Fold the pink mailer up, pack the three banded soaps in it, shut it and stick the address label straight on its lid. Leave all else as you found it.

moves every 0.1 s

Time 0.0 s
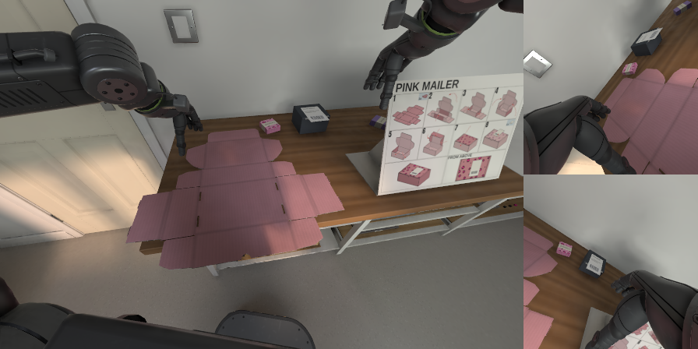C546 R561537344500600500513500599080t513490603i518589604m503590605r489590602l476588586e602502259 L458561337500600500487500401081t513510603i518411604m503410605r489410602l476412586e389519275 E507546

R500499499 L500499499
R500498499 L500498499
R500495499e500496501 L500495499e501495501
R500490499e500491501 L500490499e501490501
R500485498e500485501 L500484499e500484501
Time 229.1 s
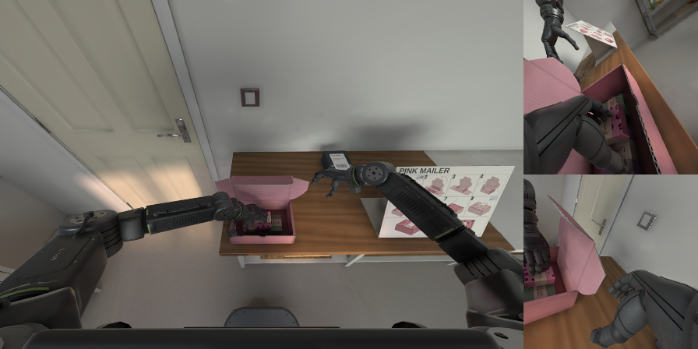C549 R555634348472596492443490581060t513503604i518576605m504576605r489576602l477577591e610593265 L494661325501600501406501466070t513502604i518420605m504420605r490419602l477420590e409593286 E500549

R475505482502497501500
R484505469505492502500
R488505464507487503500
R485506467509483504500
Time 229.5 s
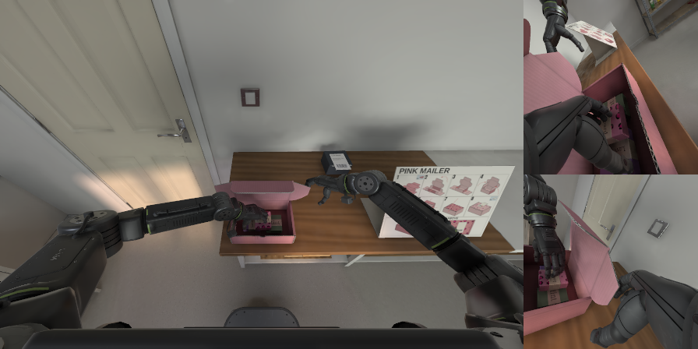C549 R548636340471595495436485576060t513503604i517576605m504576605r489576602l477577591e611594260 L494661325501600501406501466070t513502604i518420605m503419605r490419602l477420590e409593286 E500549

R479506474509480505500
R472505485509479506500i501499500
R469504494509480506500i502500500
R476502499506486505500 Lm500498501
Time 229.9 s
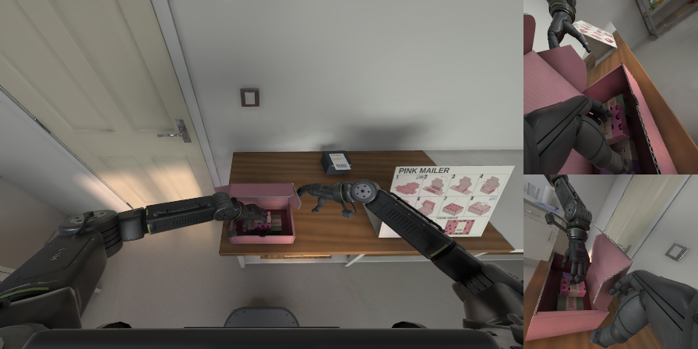C549 R539638334465594498422472556058t513503604i516573605m504576605r489576602l477577591e609598259 L494661325501600501406501466069t513502604i518420605m503420605r490419602l477420590e408593286 E500549

R486500500i502503500
Ri502504500
hold
Ri501503500 Lm500498501
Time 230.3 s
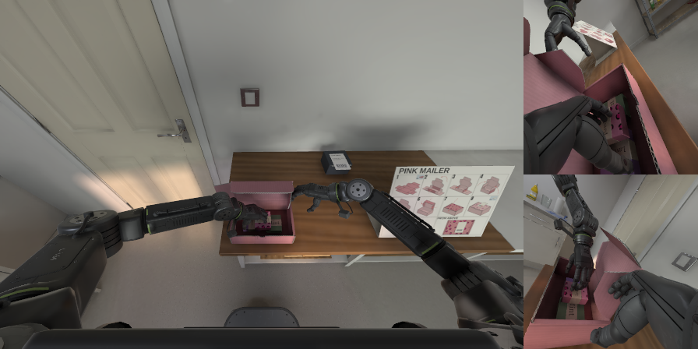C549 R536638334463593498419469550058t513503604i518575605m503574605r489576602l477577591e607599260 L494661325501600501406501466069t513502604i518420605m503420605r490419602l477420590e409593286 E500549

R499500500m500502500
Ri501503500
Rm501502500 Lm500498501
Rt500499500m501503500r500501500l500501500 Lt500498500i500502500m500499501l500501501
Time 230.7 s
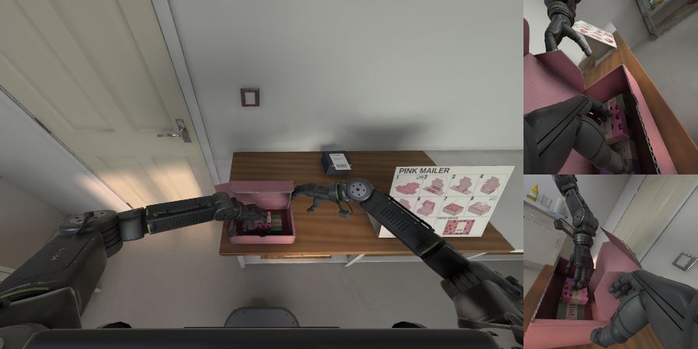C549 R536638334463593498419469550060t513503604i518576605m503575605r489576602l477577591e607600260 L494661325501600501406501466070t513502604i518420605m503420605r490419602l477420590e409593286 E500549

R508499500498505498500t500495500i500508500m501508500r500505500l500505498 L498493499i500501500m500500501r500505500l500503501
R520497501494512496500m501509500 L496479498t500492501i500505501m500502500
R534495504492517494500i500507499m500504500 L493467495t500484501i500509501m500506500
R544493506491518494500m499499500 L488464490t501476499i500513500m500508499
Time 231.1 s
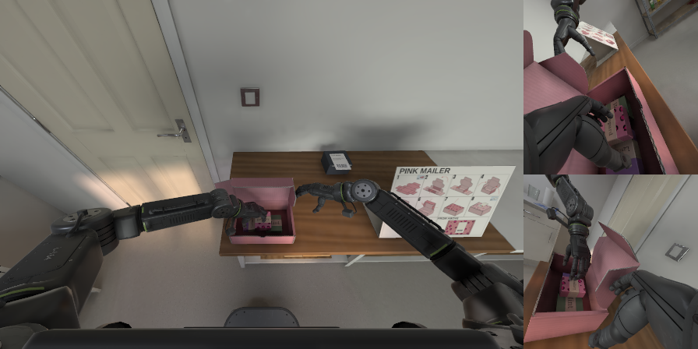C549 R543637334466594497425475561071t513499604i518583606m504583605r489580602l477581589e610596257 L493655324500600500406500466057t513493605i518425606m503422606r490423602l477423591e406590286 E500549

R547494498494512493500i500501499 L483468483t500504499i500499499m500502499
R545496483497503492500i499497500 L479473478m500499500
R531498468501494490500i499496500m500499500 L476478474
R515500458503487489500 L474481473i500498500
